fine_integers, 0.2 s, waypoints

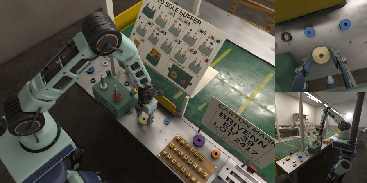R 447 -137 24, 0 0 -100, 1 -100 0, 56. Base. Camera 36 -508 1060, 40 41 -82, 72 -70 0
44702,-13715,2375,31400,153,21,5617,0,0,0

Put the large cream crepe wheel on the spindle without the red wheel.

44735,-13164,6234,31392,152,40,4637,51,-52,0
